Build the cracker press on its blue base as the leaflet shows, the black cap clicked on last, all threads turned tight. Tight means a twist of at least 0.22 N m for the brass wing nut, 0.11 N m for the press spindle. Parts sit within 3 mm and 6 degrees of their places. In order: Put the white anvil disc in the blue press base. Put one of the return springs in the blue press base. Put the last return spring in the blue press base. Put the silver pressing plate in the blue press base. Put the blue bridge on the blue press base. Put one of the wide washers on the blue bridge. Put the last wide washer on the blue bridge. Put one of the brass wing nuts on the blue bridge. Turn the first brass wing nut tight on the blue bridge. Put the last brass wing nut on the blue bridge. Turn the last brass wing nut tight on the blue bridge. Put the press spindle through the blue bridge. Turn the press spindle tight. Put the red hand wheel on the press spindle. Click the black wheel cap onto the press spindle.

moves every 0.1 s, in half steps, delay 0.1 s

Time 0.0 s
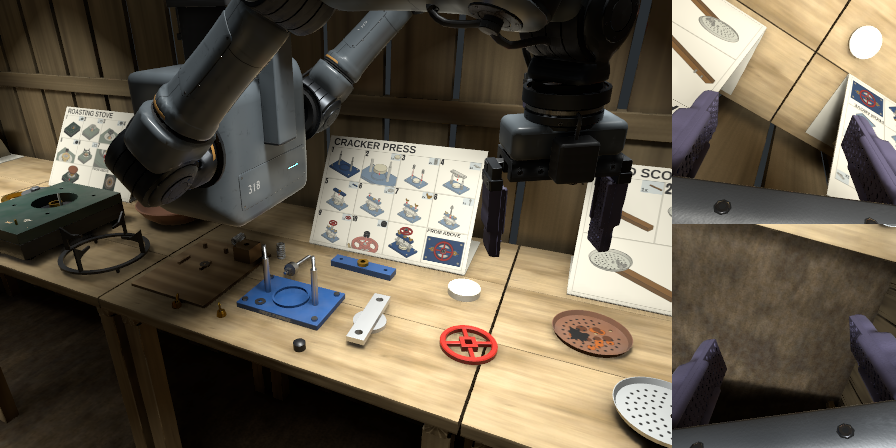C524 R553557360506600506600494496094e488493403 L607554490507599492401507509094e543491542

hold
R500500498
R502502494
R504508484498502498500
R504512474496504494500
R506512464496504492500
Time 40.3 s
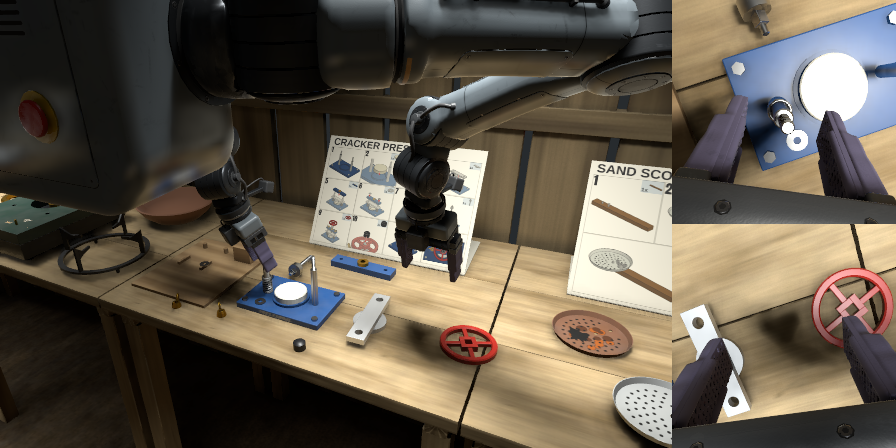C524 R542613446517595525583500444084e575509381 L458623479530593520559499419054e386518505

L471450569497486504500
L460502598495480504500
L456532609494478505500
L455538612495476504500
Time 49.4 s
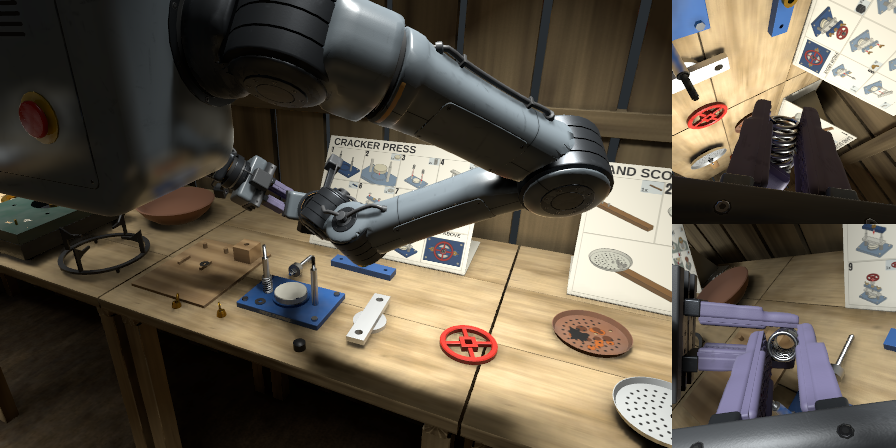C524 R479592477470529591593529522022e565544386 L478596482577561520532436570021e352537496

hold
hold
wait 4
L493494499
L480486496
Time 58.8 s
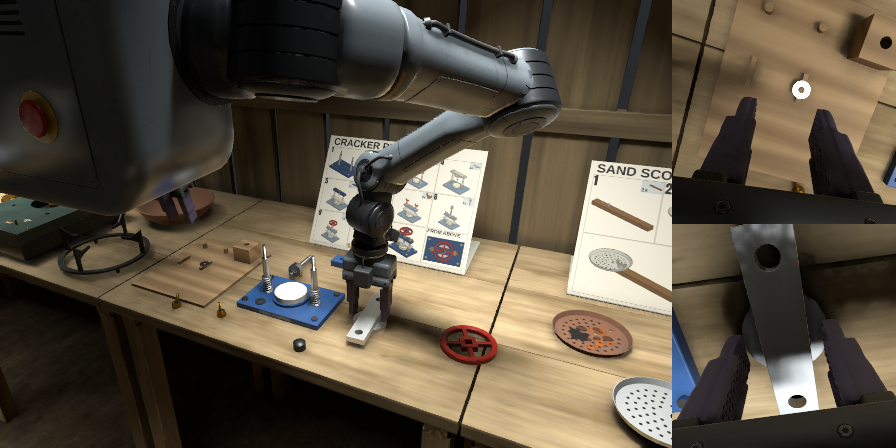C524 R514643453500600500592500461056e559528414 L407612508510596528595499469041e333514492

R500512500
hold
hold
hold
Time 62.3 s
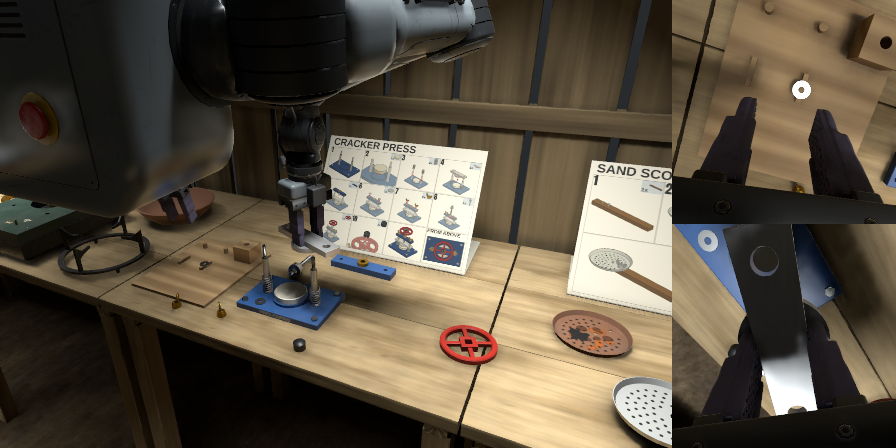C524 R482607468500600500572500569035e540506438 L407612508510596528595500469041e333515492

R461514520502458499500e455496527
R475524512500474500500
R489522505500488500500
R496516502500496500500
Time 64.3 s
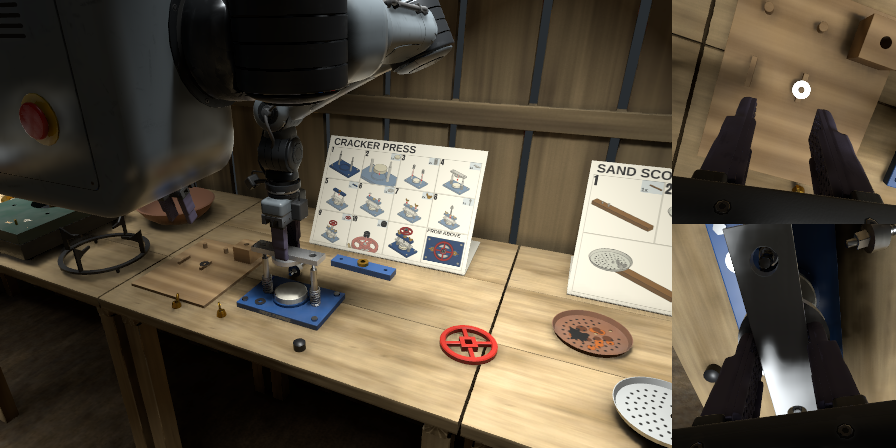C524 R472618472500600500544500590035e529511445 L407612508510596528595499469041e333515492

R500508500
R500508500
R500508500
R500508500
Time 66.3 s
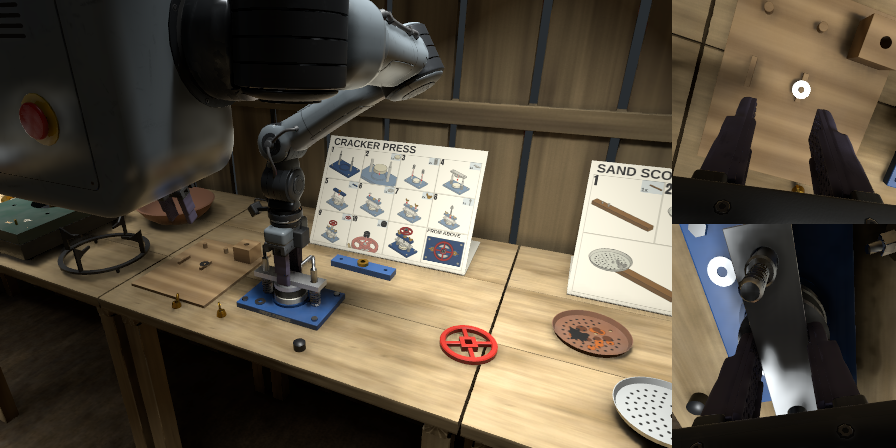C524 R472633472500600500544500590035e526521445 L407612508510596528595499469041e333515492

hold
R500500500500500500500
hold
hold
R500500500500500500514
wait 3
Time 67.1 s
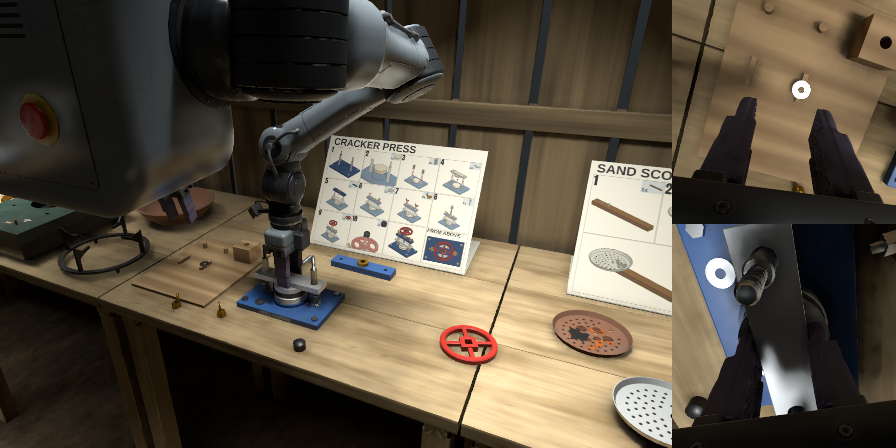C524 R472634472499600500544500590035e526521445 L407612508510596528595499469041e333515492

hold
hold
hold
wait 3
R500484500500500500516
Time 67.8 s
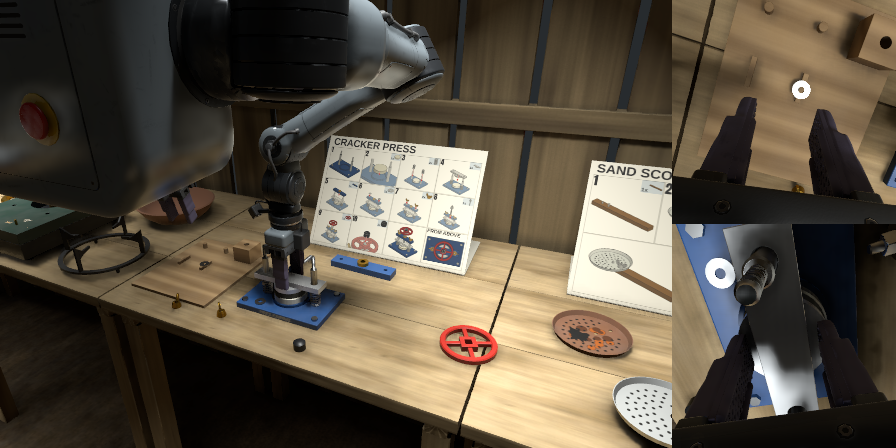C524 R472634472499600500544500590049e526521445 L407612508510596528595499469041e333515492

R501464502
R504434505
R513414509501500502500
R544438532504500509500
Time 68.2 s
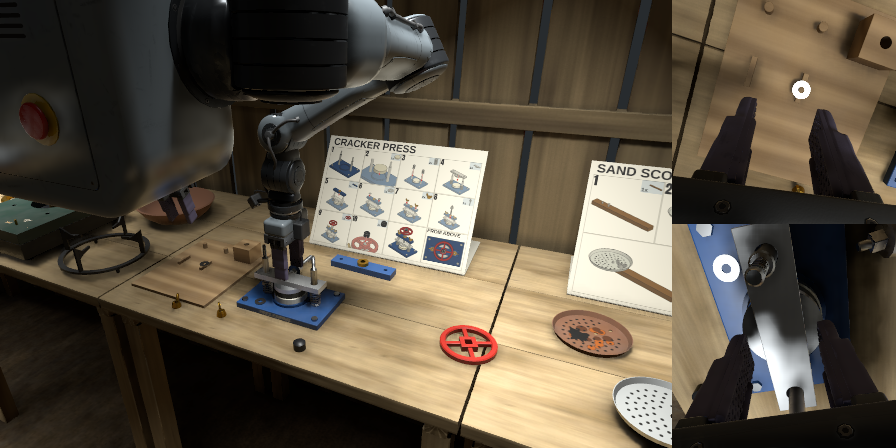C524 R473626473499600501544500590049e528516445 L407612508510596528595499469041e333515492

R574480554508502516500
R590514564509502520500
R590532566509502520500
R589540567511502519500e536520468
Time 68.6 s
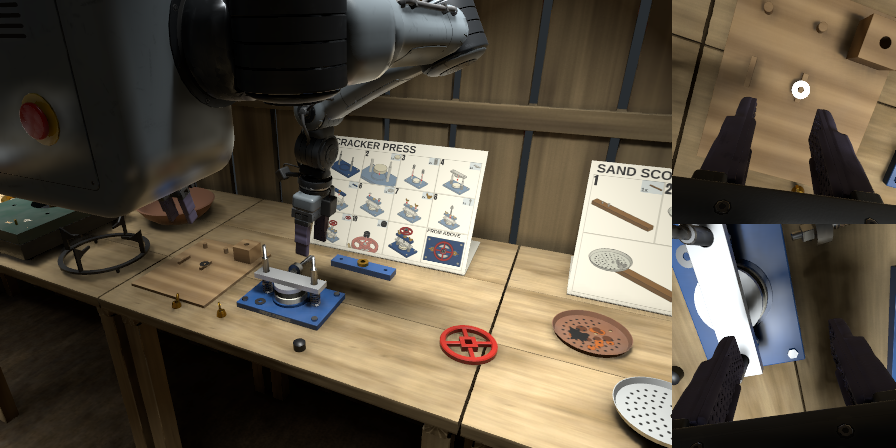C524 R486619483489599506545500589065e542512437 L407612508510596528595499469041e333515492

R589540567511502519500e525526473
R589540567511502519500e515536480
R583542560511502519500
R561544544509500514500
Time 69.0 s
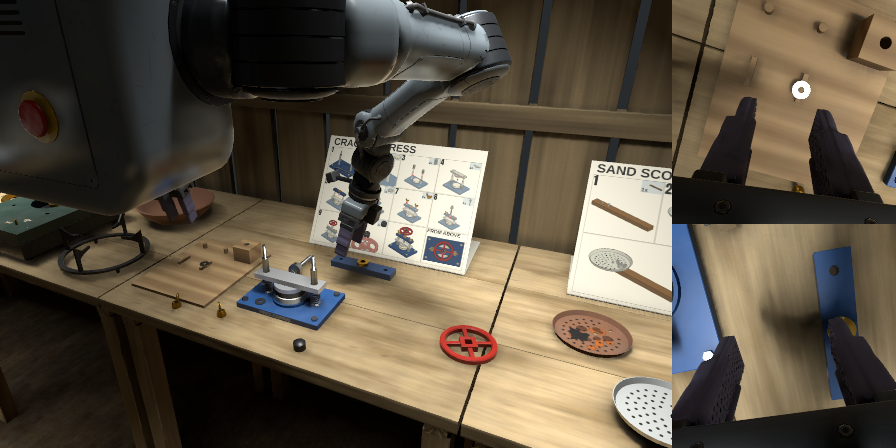C524 R506628498474596513546500589065e547518432 L407613508510596528595499469041e333514492

R537544527504500509500
R514534511
R504522503
hold
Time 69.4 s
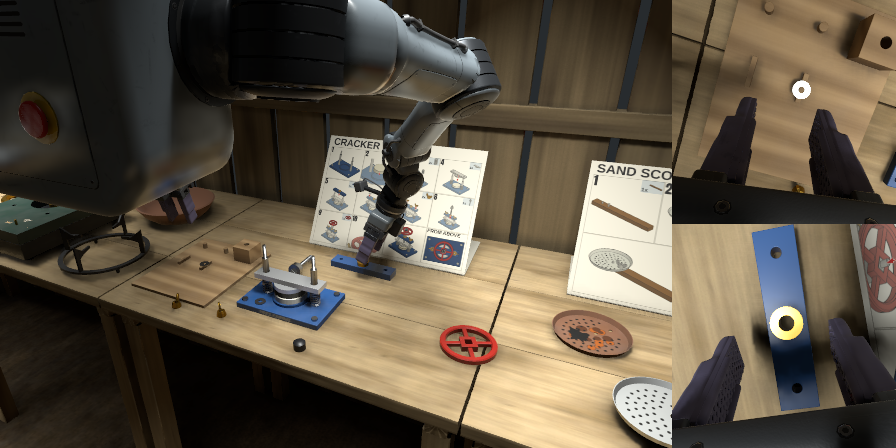C524 R516637505467593517546501589065e544526432 L407612508510596528595500469041e333514492

R498502501
hold
hold
R497512504502502499490
R493524508
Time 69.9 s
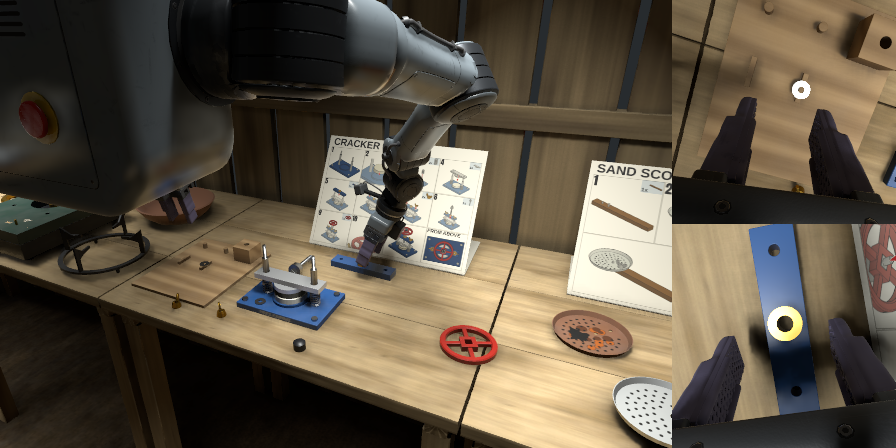C524 R516638505467593517547500589065e544527432 L407612508510596528595499469041e333514492

R488532508500502500500
R490530507
R491524504
R495518503
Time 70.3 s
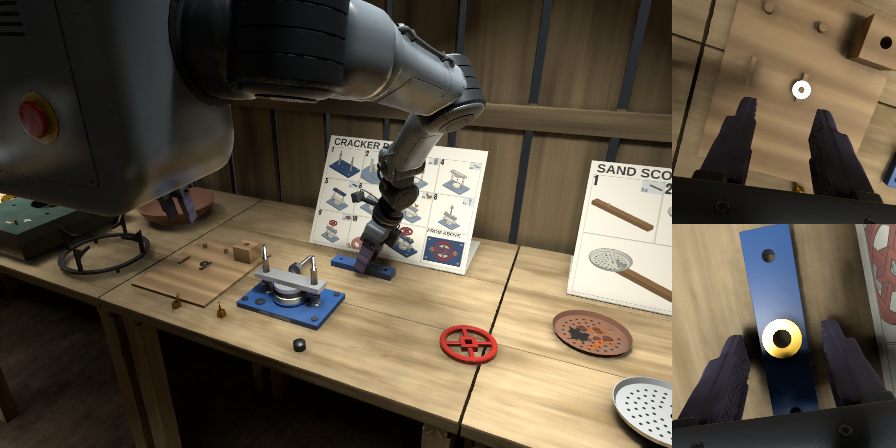C524 R514644507467593518548500588055e539532434 L407612508510596528595500469041e333514492

hold
hold
hold
R500500500500500500460
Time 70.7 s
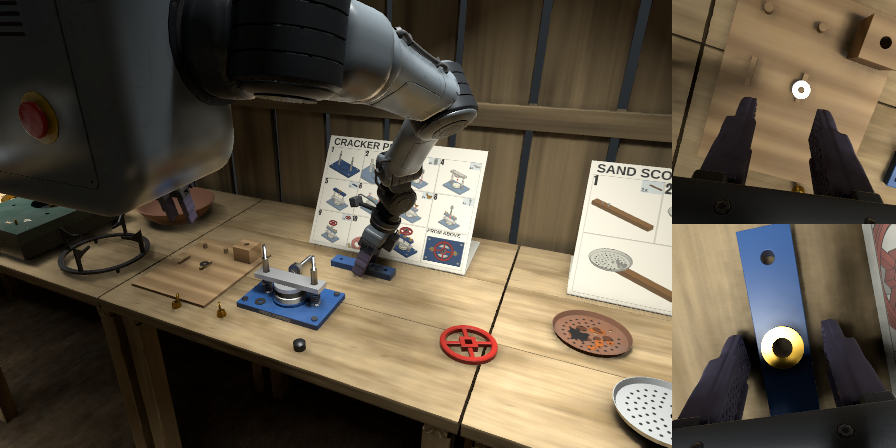C524 R513646507468593518548500588055e538534435 L407612508510596528595499469041e333514492

R500500500500500500460
R500500500500500500460
R500500500500500500460
R500500500500500500463
hold
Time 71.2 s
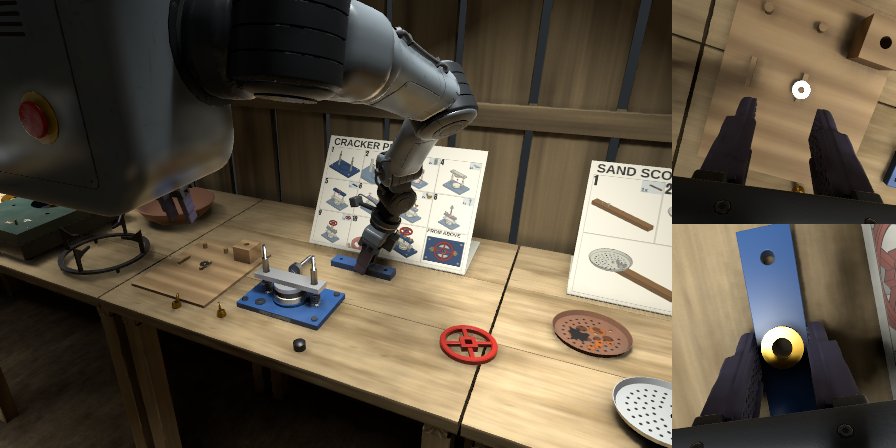C524 R513646507468593518548500588036e538533435 L407612508510596528595499469041e333514492

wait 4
R500486500
R499468498
R488438493
R471416480
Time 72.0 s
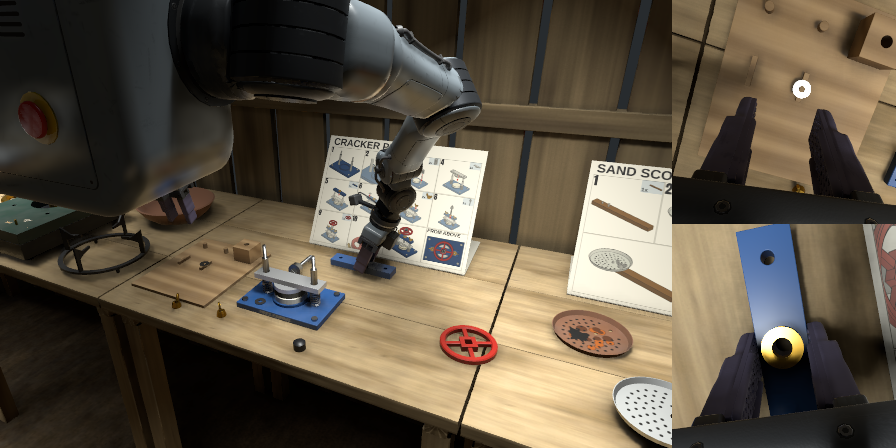C524 R513644506468593518548500588036e540531434 L407613508510596528595499469041e333514492

R450418459500498500500
R432432444
R422440437499498503500
R424440436499496503500
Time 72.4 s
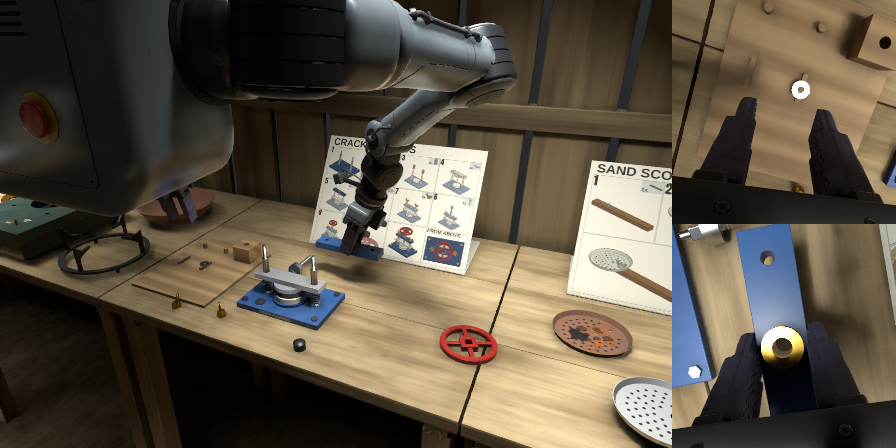C524 R502627498469593518547499588036e550520429 L407612508510596528595499469041e333514492

R424440436
R421442435
R424444436500496500500
R428452441e496480506
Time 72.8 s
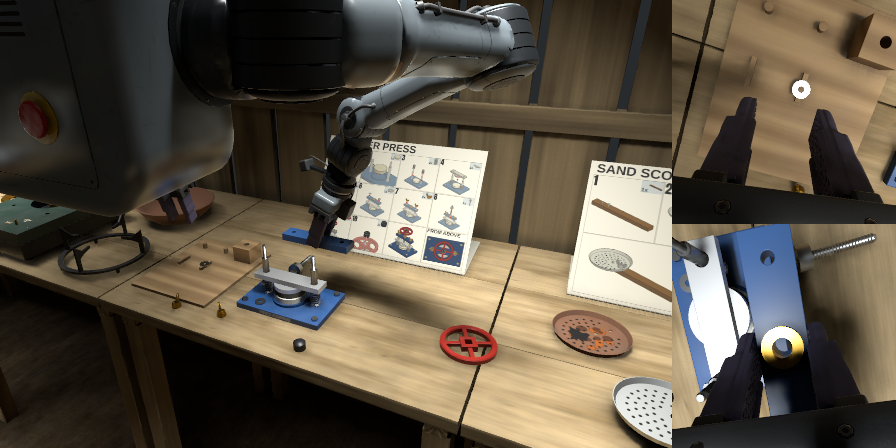C524 R485615483468593517546499589036e554514425 L407612508510596528595499469041e333514492

R446476455499498503500e490488511
R465502472e489508510
R485514487e492512506
R496512497e496508502
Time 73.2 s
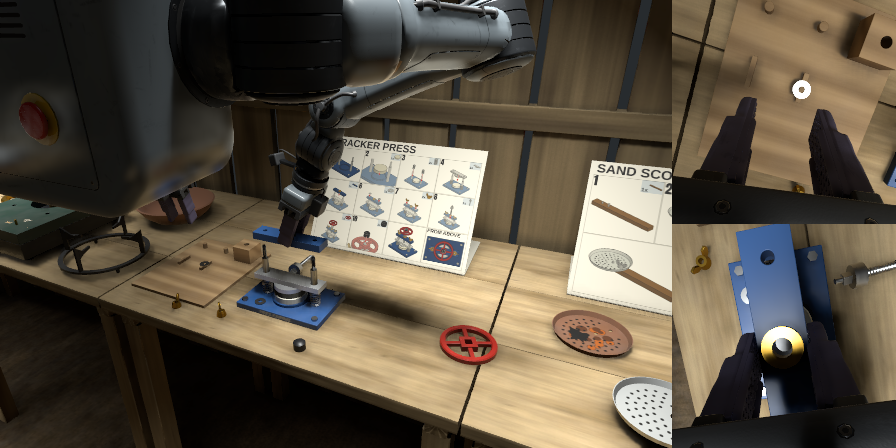C524 R473610473467593516544500590036e553512427 L407613508510596528595499469041e333515492

R503506501
hold
hold
hold
